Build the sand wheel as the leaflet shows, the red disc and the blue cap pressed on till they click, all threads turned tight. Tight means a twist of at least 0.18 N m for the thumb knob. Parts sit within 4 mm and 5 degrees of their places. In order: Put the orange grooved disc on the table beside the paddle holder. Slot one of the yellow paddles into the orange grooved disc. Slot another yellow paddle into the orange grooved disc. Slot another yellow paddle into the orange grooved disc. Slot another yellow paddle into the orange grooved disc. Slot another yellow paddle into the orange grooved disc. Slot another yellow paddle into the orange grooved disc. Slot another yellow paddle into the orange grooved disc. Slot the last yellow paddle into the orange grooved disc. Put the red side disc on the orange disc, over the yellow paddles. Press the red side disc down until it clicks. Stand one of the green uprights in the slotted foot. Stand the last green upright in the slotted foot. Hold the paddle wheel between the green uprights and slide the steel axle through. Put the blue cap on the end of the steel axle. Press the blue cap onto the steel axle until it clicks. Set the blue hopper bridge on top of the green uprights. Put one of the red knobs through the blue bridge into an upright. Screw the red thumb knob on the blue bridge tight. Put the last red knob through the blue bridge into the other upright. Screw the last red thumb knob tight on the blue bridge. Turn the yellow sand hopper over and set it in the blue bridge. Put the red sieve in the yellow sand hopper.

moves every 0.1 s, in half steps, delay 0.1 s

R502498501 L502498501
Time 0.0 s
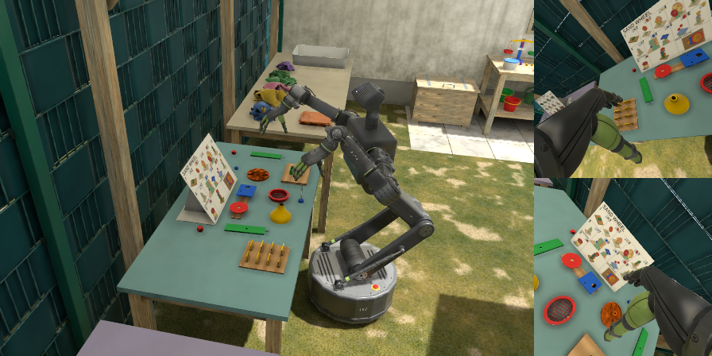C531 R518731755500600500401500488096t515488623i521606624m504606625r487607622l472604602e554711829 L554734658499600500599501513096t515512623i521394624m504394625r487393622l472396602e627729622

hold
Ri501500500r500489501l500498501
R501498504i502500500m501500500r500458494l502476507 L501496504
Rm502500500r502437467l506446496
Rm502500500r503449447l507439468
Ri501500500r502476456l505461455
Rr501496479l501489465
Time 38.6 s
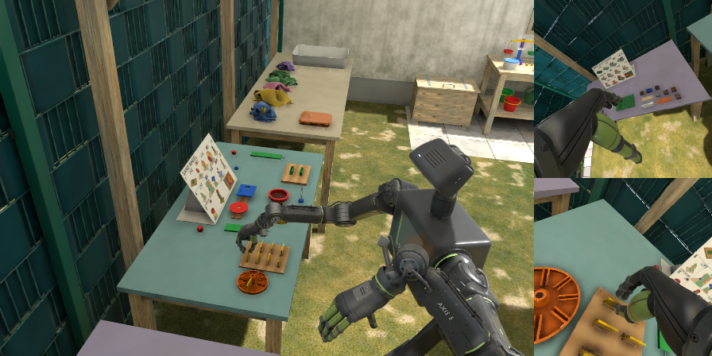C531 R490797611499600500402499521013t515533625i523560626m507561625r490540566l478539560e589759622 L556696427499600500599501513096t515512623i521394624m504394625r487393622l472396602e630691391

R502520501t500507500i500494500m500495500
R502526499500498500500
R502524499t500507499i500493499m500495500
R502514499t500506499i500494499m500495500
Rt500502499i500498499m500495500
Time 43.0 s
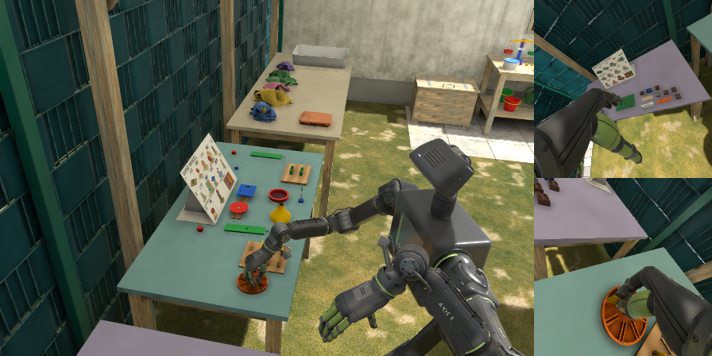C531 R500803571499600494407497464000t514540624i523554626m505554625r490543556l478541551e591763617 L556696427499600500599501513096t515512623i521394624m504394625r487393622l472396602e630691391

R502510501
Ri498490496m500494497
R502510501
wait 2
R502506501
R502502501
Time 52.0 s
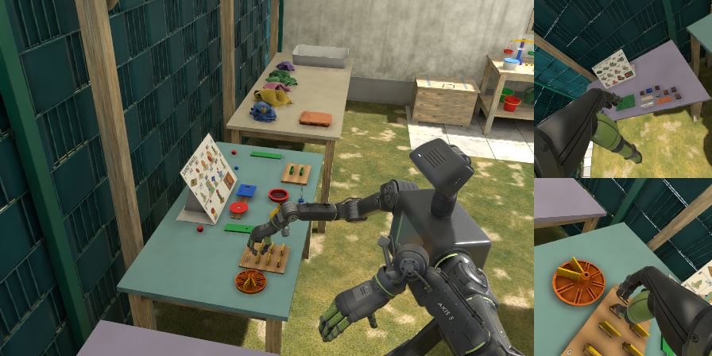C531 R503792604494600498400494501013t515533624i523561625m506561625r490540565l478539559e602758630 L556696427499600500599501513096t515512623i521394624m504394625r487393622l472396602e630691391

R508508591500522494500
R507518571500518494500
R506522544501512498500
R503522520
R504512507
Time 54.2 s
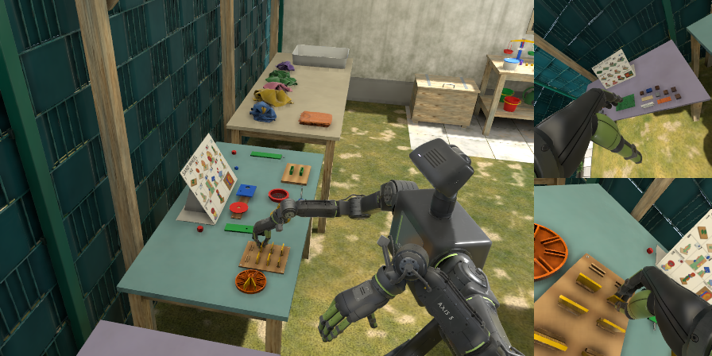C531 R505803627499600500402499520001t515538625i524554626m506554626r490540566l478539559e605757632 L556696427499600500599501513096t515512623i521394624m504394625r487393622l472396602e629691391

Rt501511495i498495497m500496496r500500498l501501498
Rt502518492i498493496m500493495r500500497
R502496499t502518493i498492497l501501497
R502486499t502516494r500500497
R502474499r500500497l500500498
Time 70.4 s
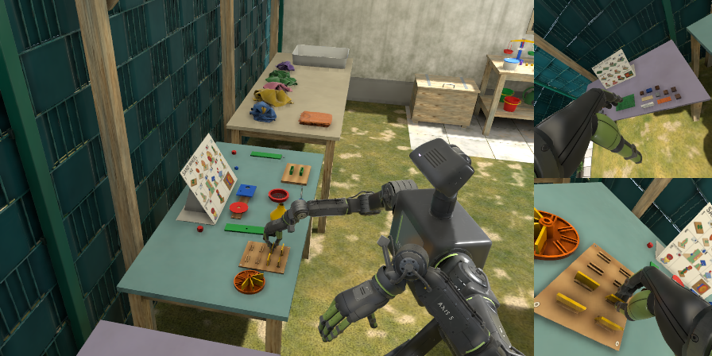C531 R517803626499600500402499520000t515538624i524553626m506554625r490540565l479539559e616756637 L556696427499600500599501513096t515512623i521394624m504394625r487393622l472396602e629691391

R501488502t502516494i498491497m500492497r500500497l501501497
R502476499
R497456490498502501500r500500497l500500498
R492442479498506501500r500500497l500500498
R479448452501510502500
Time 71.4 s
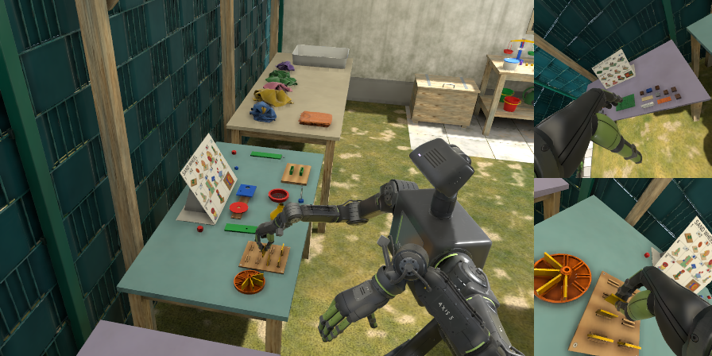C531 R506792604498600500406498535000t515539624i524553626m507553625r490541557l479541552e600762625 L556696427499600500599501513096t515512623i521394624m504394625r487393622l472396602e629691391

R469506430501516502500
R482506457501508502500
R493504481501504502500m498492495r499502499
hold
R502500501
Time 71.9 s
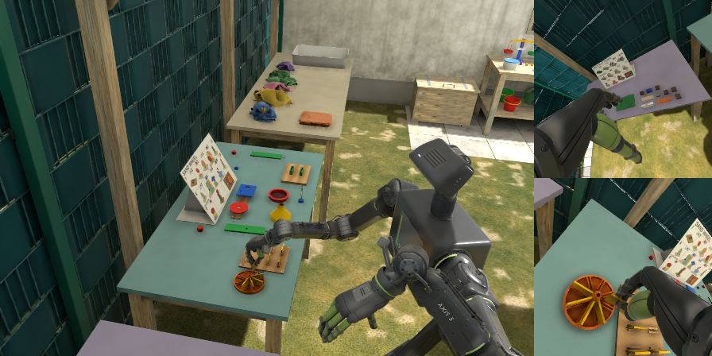C531 R498793587496600501412496547000t515539624i524553626m507553625r490542556l478542551e589766609 L556696427499600500599501513096t515512623i521394624m504394625r487393622l472396602e630691391

hold
hold
hold
R501498504
hold
hold
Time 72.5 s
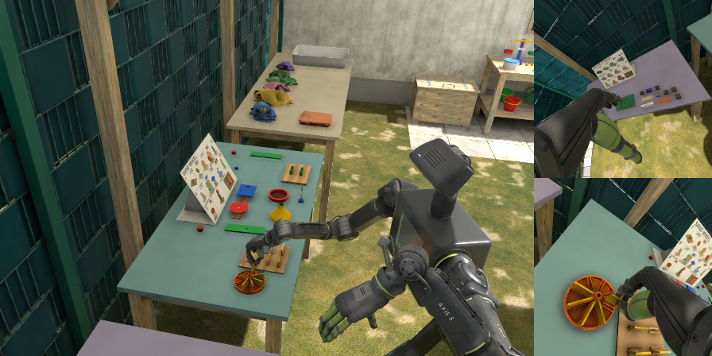C531 R498793588496600501412496547000t515539624i524553626m505553625r490543556l478542551e589767609 L556696427499600500599501513096t515512623i521394624m504394625r487393622l472396602e630691391

hold
R502504501498500501500
R502510501497500503500
R501516502495500503500t501515494i498491496m500493496
R501522502495498503500
R500526500497498503500
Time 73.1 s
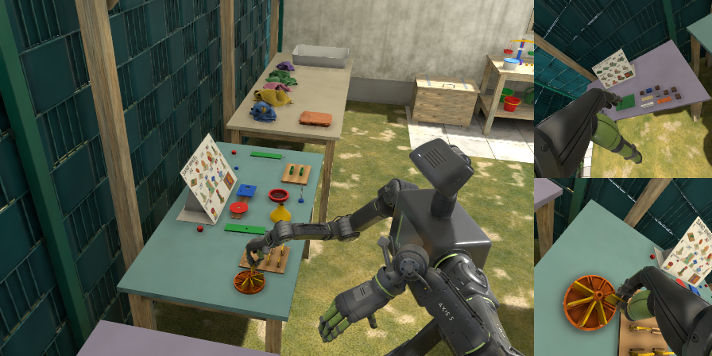C531 R498796588494600499412496547000t515539624i524553626m505553625r490543556l478542551e591767610 L556696427499600500599501513096t515512623i521394624m504394625r487393622l472396602e630691391

R500524500499500502500
R499520498
R502516499
R502512501
R502510501
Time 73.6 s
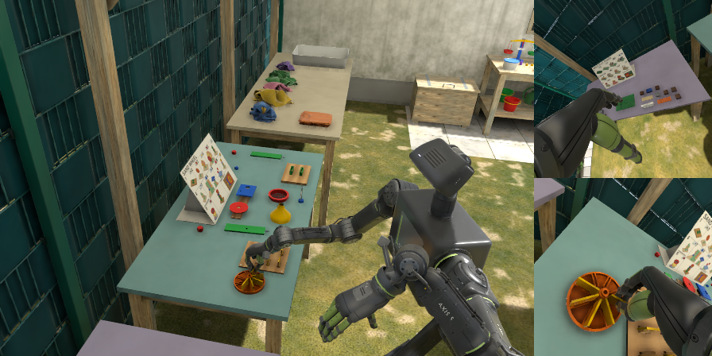C531 R498802587493600497412495547000t514539624i524552625m505553625r490543556l478542551e593769609 L556696427499600500599501513096t515512623i521394624m504394625r487393622l472396602e630691391

R502510501
R501508502
hold
hold
hold
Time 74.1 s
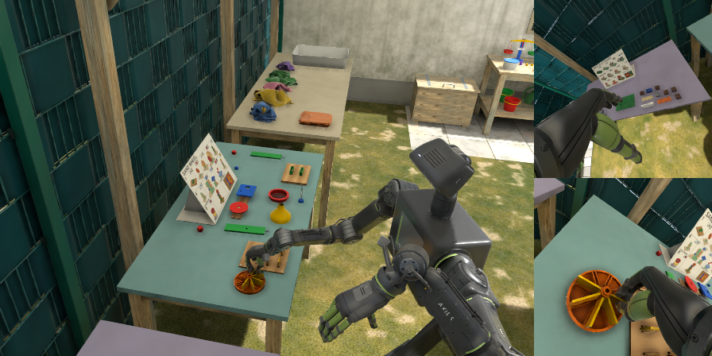C531 R498804587493600497412495547000t514539624i524552625m505553625r490543556l478542551e593769608 L556696427499600500599501513096t515512623i521394624m504394625r487393622l472396602e630691391

Rt501508498i499496499m500497499
Rt500499500i500499500m500499500
Rt500498500i500502500m500502500
Rt500496500i500504500m500504500
Rt500497500i500505500m500505500
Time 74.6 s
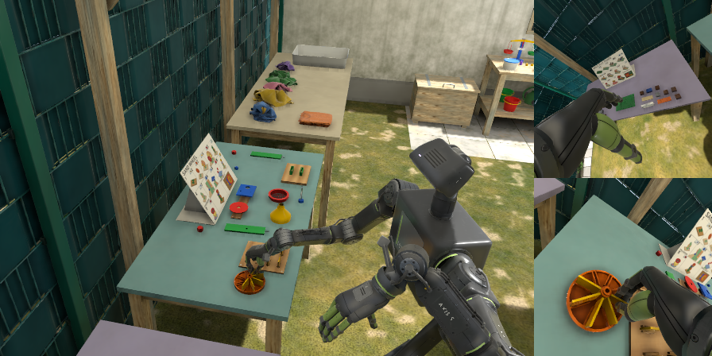C531 R498804587493600497412495547002t514537624i524553626m506554625r490543556l478542551e593769608 L556696427499600500599501513096t515512623i521394624m504394625r487393622l472396602e630691391

R502496501
R502486501i500504500m500503500r500498504l500498504
R503474505t501499500r500499503l500499503
R510460514500496500500r500498507l501498506
R520450528501490498500i500501500m501501500r500499504l501500503e505480542
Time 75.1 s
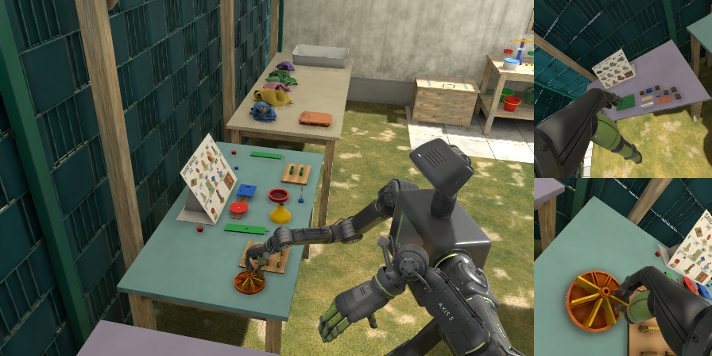C531 R498802588493600497412495547010t514534624i524559625m506559625r490542559l478540554e593769609 L556696427499600500599501513096t515512623i521394624m504394625r487393622l472396602e630691391

R537456552503480495500r500500504l500500503
R550468571502472493500r500500502l500500502
R555488574500470494500r500500502
R549506566501474496500r500500502
R533518545501482496500r500500502l501500501
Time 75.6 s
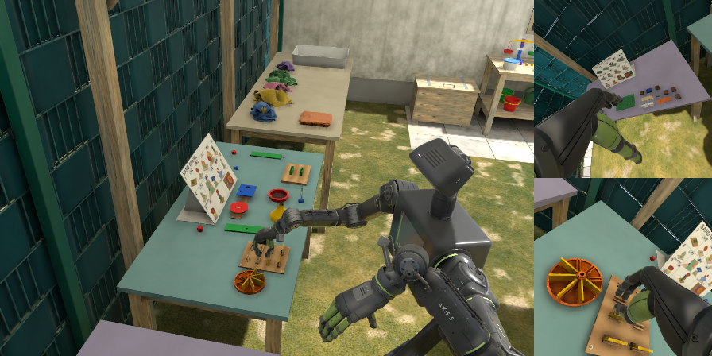C531 R508793602497600499404498528012t515533624i524560625m507560625r490541564l478540558e602761627 L556696427499600500599501513096t515512623i521394624m504394625r487393622l472396602e630691391

R516522523501492498500r500499501
R506514507r500499501
R502504501l500499501
R502498499500500500500
R502498501
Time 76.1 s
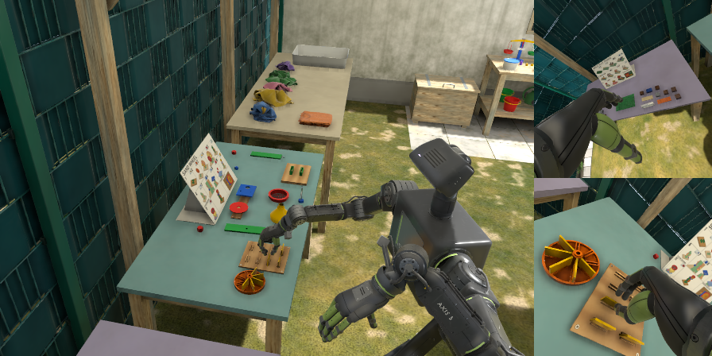C531 R513797608499600499402499520012t515533624i524560625m507560625r490540566l479539559e608759632 L556696427500600500599500513096t515512623i521394624m504394625r487393622l472396602e629691391

R502500501
R502510501
R502520499t500504500i500495500m500496500
R502526499
R502524499i500494499m500496500
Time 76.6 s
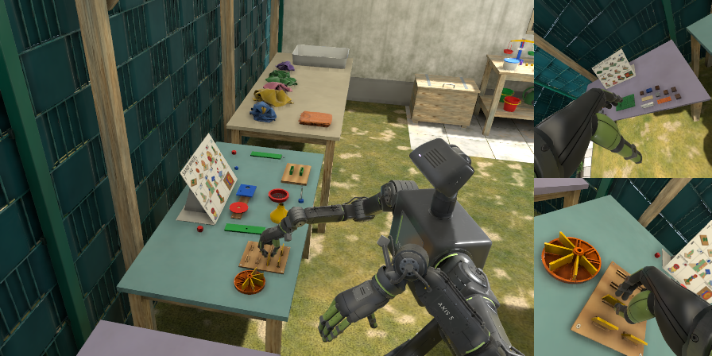C531 R513801608499600499402499520008t515535624i524558626m507559625r490540566l478539560e609759631 L556696427499600500599501513096t515512623i521394624m504394625r487393622l472396602e629691391

R502514499t500504500i499494499m500495500
Ri499495500
Rt500499500i500501500m500495500
Rt500504499i499499499m500499499
Rt501511496i499496498m499497498r500501498l501501498
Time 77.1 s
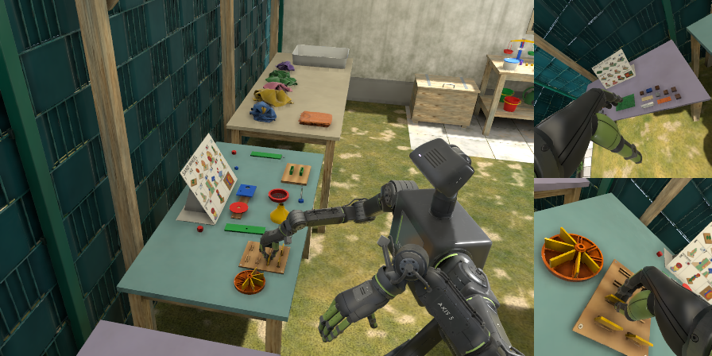C531 R513803608499600499402499520002t515536625i524553625m507553626r490540566l478539560e609760630 L556696427499600500599501513096t515512623i521394624m504394625r487393622l472396602e629691391

Rt502518493i498493497m499495496r500500497
Ri498492497m499493496l501500497
R501490502r500500497l501500497
R500480500500498500500t502514495i498491497r500500497
R499464498r500500497l500500498
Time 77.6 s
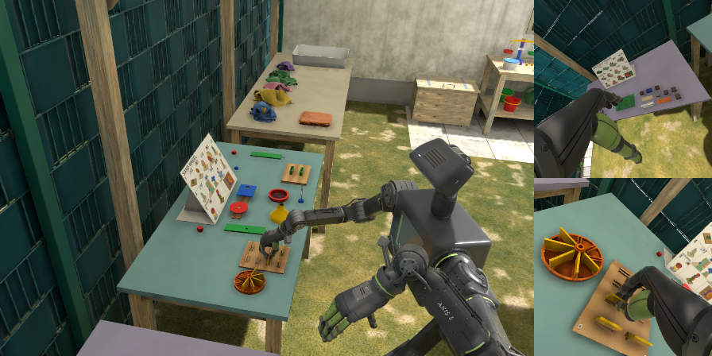C531 R513802608499600499402499520000t515540623i523554625m506554625r490540562l479539556e609760631 L556696427499600500599500513096t515512623i521394624m504394625r487393622l472396602e629691391

R494450493500494500500r500500497l500500498
R478450481500484500500
R464460466501474502500r500501497l500501498
R448476452499464502500
R436492440499454504500
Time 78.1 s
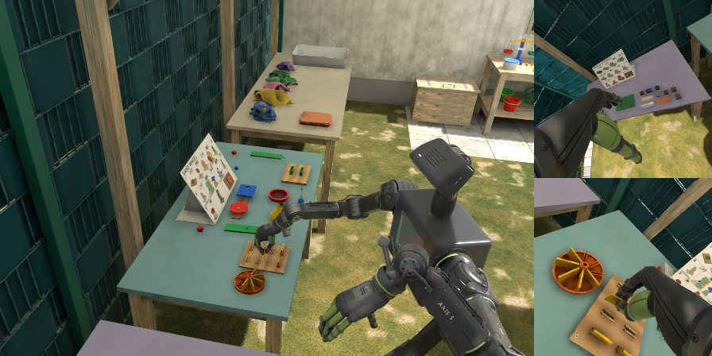C531 R507792602499600500400499505000t515539624i523553625m506554625r490540558l479540553e603757632 L556696427499600500599501513096t515512623i521394624m504394625r487393622l472396602e629691391

R435502443499454504500r500501498l500501498
R443508449499460504500
R461508463499472504500
R477508477499482502500t501515495r499502499
R491502490
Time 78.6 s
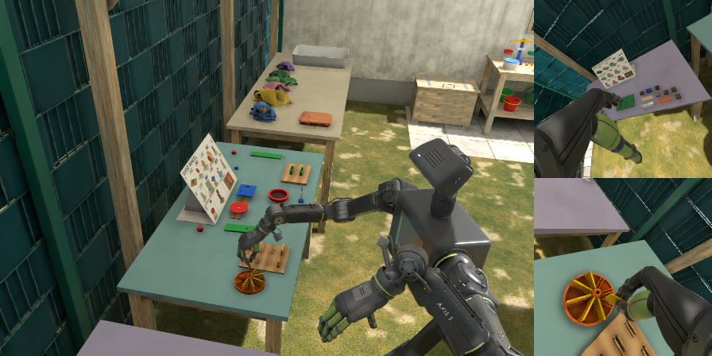C531 R492793589496600499404496471000t515539624i523553625m506554625r490542556l478541551e588756624 L556696427500600500599500513096t515512623i521394624m504394625r487393622l472396602e630691391

R499500498
hold
hold
R501502502498500501500
R501508502496500499500
R502516501493502498500
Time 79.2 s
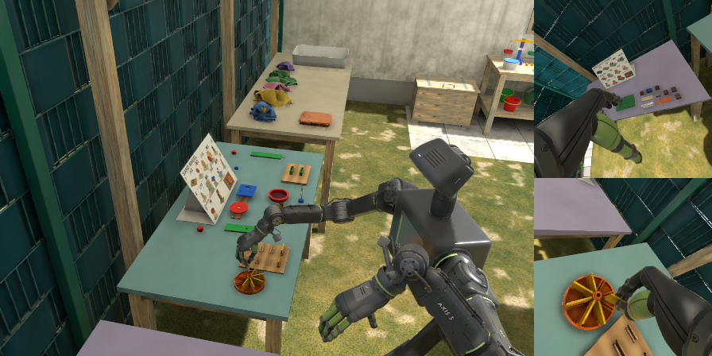C531 R491794588496600498405495469000t514539624i523553625m506554625r490543556l478541551e587756623 L556696427499600500599501513096t515512623i521394624m504394625r487393622l472396602e630691391

R502524501493502496500
R504526499
R503524497
R503520497
R501514498
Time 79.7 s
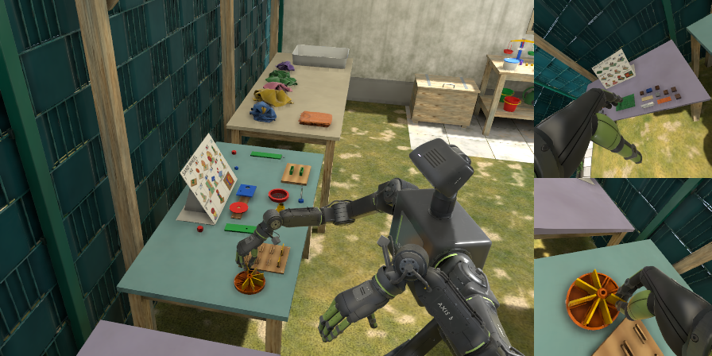C531 R491800588498600493405496470000t514539624i523553625m506554625r490543556l478541551e587757621 L556696427499600500599501513096t515512623i521394624m504394625r487393622l472396602e630691391

R502512499
R502510501
R501508502
R501504502
hold
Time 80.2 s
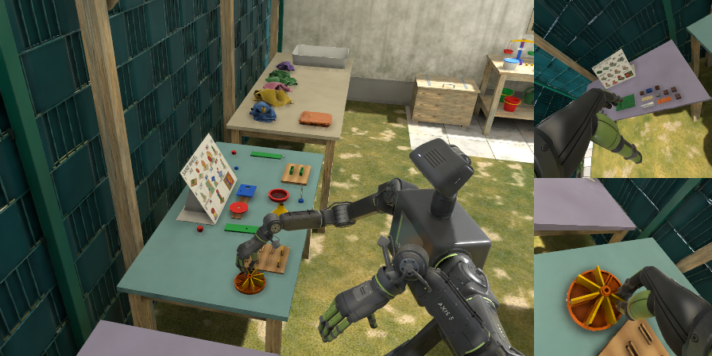C531 R491804588498600493405496470000t514539624i523553625m506554625r490543556l478541551e588758620 L556696427499600500599501513096t515512623i521394624m504394625r487393622l472396602e630691391

hold
Rt501507498i499495498m500497499
Rt500499500i500499500m500499500
Rt500498500i500502500m500502500
Rt500496500i500504500m500504500
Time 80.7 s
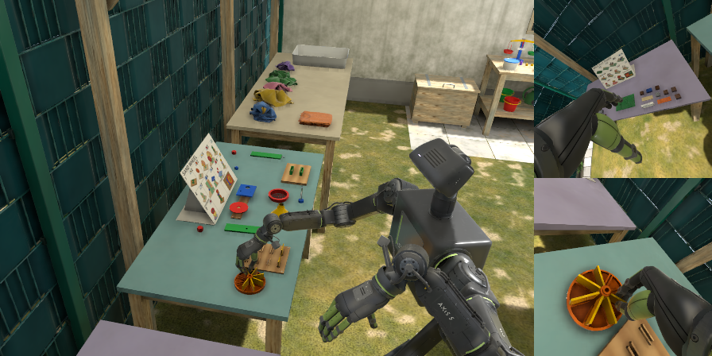C531 R491804588498600493405496470000t515538624i523553626m506554625r490543556l478541551e588759620 L556696427499600500599501513096t515512623i521394624m504394625r487393622l472396602e630691391

Rt500496500i500505500m500505500
R502496501t500497500i500505500
R502488501i500504500m500503500r500499502l501498503
R503476503r500498506l501498505
R511460510500504500500r500499504l500499504
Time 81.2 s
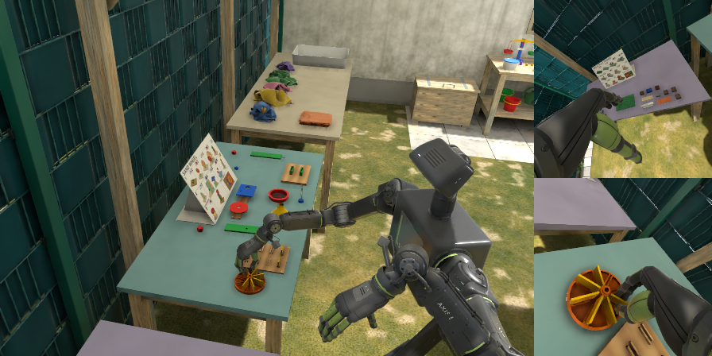C531 R491804588498600493405496470011t514534624i523560626m506559625r490543556l478541551e588758621 L556696427499600500599500513096t515512623i521394624m504394625r487393622l472396602e630691391

R522450521500508500500r501497504l500500502
R544458542502516499500r501498504l500500502
R565470563504526499500
R578482576503532497500r500500502
R584488583503534497500r499500502l500500502
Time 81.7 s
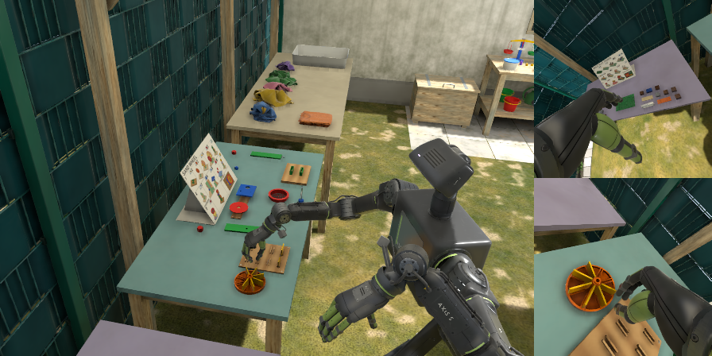C531 R500794597498600495402497482012t514534624i523561626m506560625r491539564l478539557e596755630 L556696427499600500599500513096t515512623i521394624m504394625r487393622l472396602e630691391

R587492584503534497500r499501501
R584496583503532497500r500501501
R575506571503530497500r500501501l501500501
R561516558503524497500l501500501
R539524537502516499500
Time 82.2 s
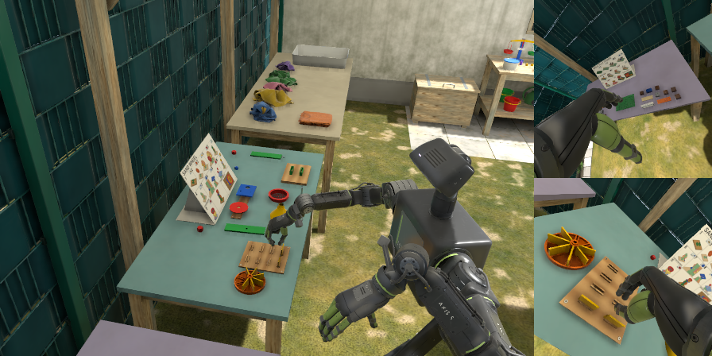C531 R522793619499600498401499512012t514534624i523561626m506560625r490540566l478539559e619748643 L556695427499600500599501513096t515512623i521394624m504394625r487393622l472396602e629691391

R520524520502508499500
R508516508
hold
hold
hold
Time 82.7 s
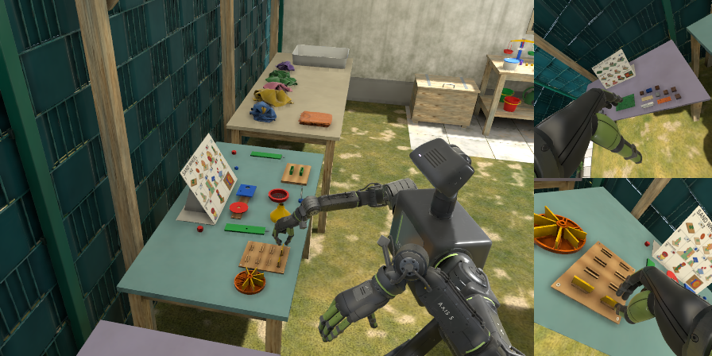C531 R528798624499600500402499520012t514534624i523561626m506560625r490540566l479539559e626749643 L556696427499600500599501513096t515512623i521394624m504394625r487393622l472396602e629691391

hold
hold
R499498498
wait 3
R502510499
R502520499t501504500i501495500m500496500
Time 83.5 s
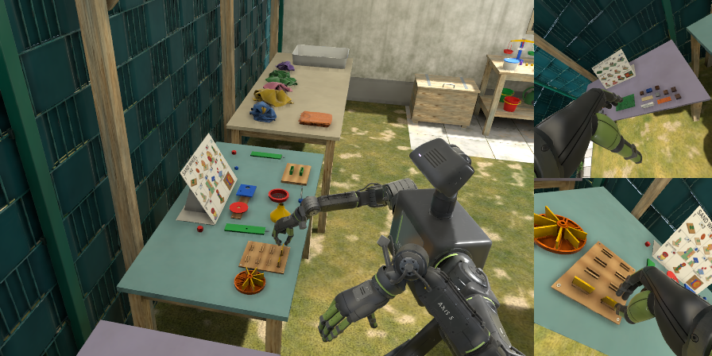C531 R527797624499600500402499520012t514534624i523561626m506560625r490540566l479539559e625749643 L556696427499600500599501513096t515512623i521394624m504394625r487393622l472396602e629691391

R502526499
R502524499t500504500i500494499m500496500
R502514499t500504500i500494499m500496500
Rt500504500i500495500m500496500
Rt500499500i500501500m500495500
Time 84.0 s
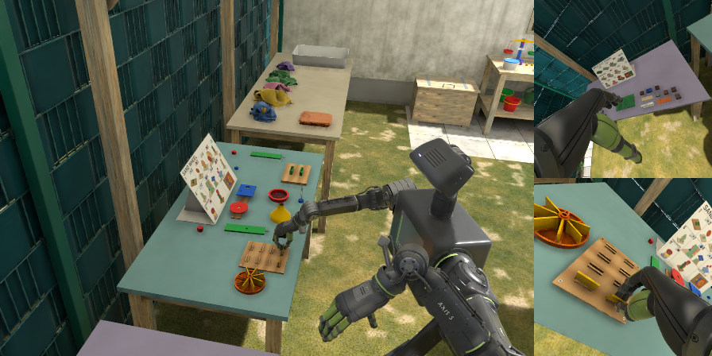C531 R528803624499600500402499520002t515538624i524555625m506556625r490540566l479539559e626751641 L556696427499600500599501513096t515512623i521394624m504394625r487393622l472396602e629691391

Rt500503499i499499499m500499499
Rt501511496i498496498m500497498r500500498l500500499
Rt502518494i498492498m499495497r500500497l500500497
Rt502518493i498492497m499493496
R500490500t502516494i498491496r500500497l501500497
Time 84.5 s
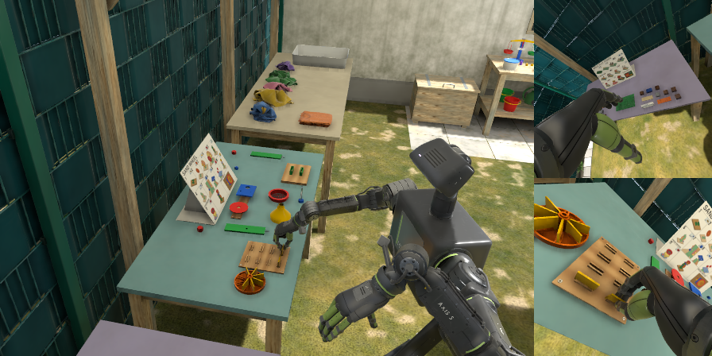C531 R528803624499600500402499520000t515539624i524554625m506554625r490540565l479539558e626751641 L556696427499600500599501513096t515512623i521394624m504394625r487393622l472396602e629691391

R500478500m500492496r500500497l501501498
R497458497498496501500l501501498
R491446490498490501500r500500497l500500498
R477448477500478500500
R461460463500466500500r500501497l500500498
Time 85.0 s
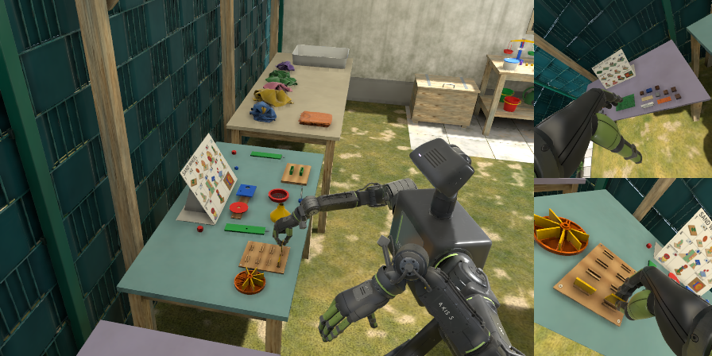C531 R527796623499600499401499516000t515540624i523553625m507554625r490540561l479540554e624748643 L556695427499600500599501513096t515512623i521394624m504394625r487393622l472396602e629691391

R447480450499454502500
R439496442499446502500
R438500440499444502500r500501498l500501499
R438502438499442502500
R437502436499442502500
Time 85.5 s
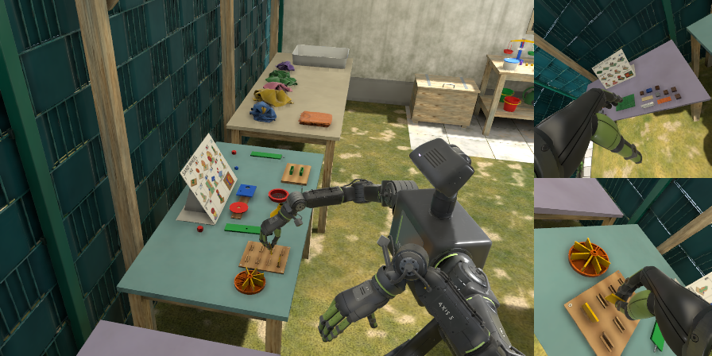C531 R512791609499600499404498474000t515540624i523553625m507554625r490541558l479540552e608745643 L556696427499600500599501513096t515512623i521394624m504394625r487393622l472396602e629691391

R437500436499442502500i498492497r499501499l500501499
R438500438499442502500
R438500440499444502500
R441502443499446502500
R449504448499452504500
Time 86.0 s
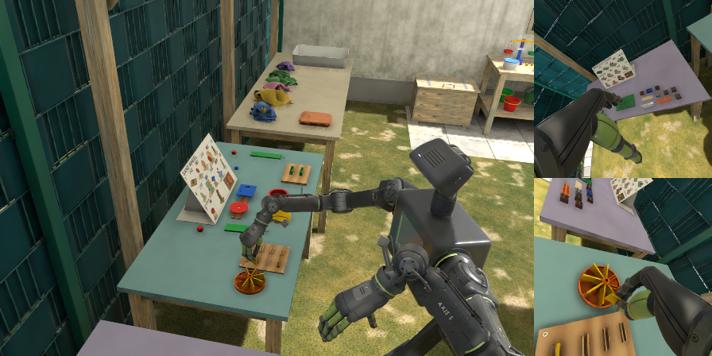C531 R494792592499600497431497428000t515540624i523554625m507554625r490542556l478542551e583748627 L556696427499600500599501513096t515512623i521394624m504394625r487393622l472396602e630691391

R465506462499466504500
R480506479501478502500
R492502492
hold
R503500503500500500500
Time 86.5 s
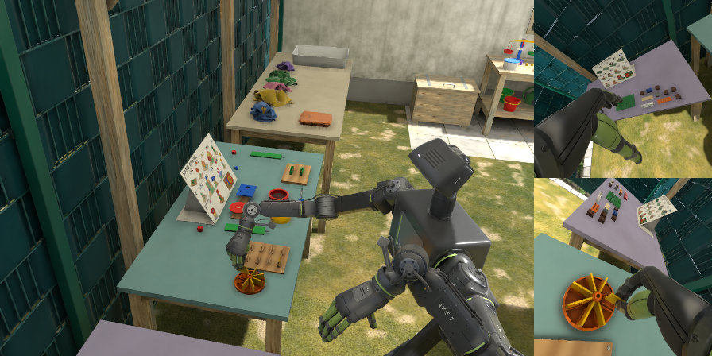C531 R485793583498600496455495411000t515540624i523554625m507554625r490542556l478542551e569745614 L556696427499600500599501513096t515512623i521394624m504394625r487393622l472396602e630691391

hold
hold
R502502499
R502506499502500499500
R504516501503500497500
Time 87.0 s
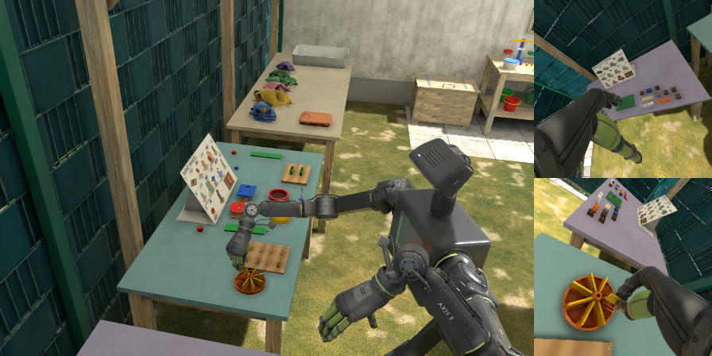C531 R485794583498600496455495411000t515540624i523554625m507554625r490542556l478542551e569745614 L556696427499600500599501513096t515512623i521394624m504394625r487393622l472396602e630691391

R504522501503500497500
R504524499
R504522499
R504518499
R504514501
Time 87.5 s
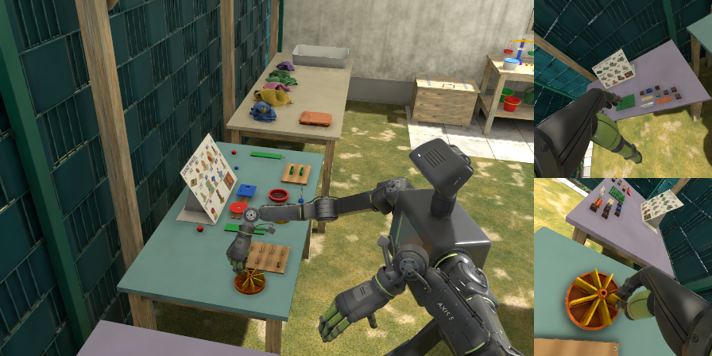C531 R486800583500600498455498411000t515540624i523554625m507554625r490542556l478542551e568746612 L556696427499600500599501513096t515512623i521394624m504394625r487393622l472396602e630691391

R504512501
R502512501
R502508499
R502504499
hold
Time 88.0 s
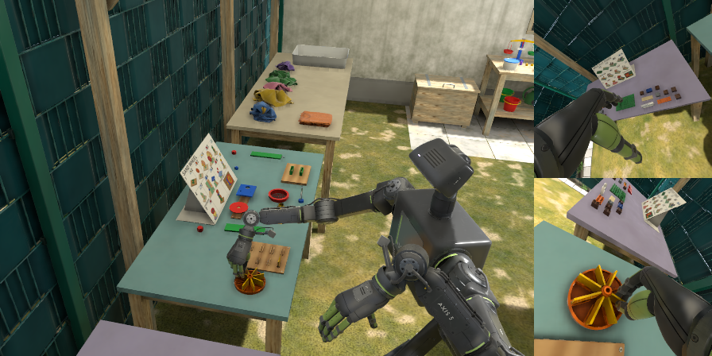C531 R486804583500600498455498411000t515540624i523554625m507554625r490542556l478542551e568747611 L556696427499600500599501513096t515512623i521394624m504394625r487393622l472396602e630691391

hold
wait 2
Rt501508497i499496498m499496498
Rt499500500i500499500m500499500
Rt500498500i500502500m500502500
Rt500496500i500504500m501504500
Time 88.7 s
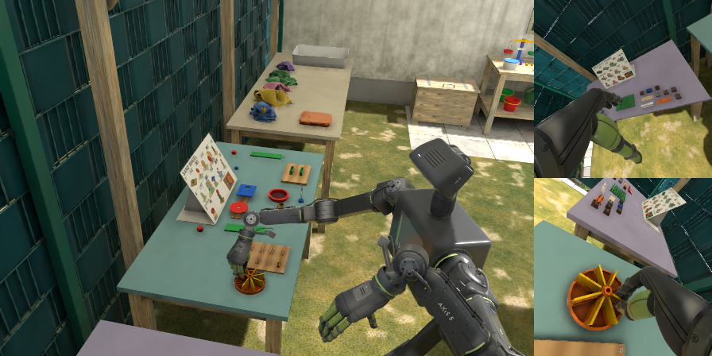C531 R486804583500600498455498411000t515539624i523554625m507554625r490542556l478542551e568747610 L556696427499600500599501513096t515512623i521394624m504394625r487393622l472396602e630691391

R502498501t500496500i500505500m500505500
R502496499
R502486499i500503500m499503500r500500503l501498502
R502476501r500499504l500499503
R508462506500506500500t500499500r500498507l501498506
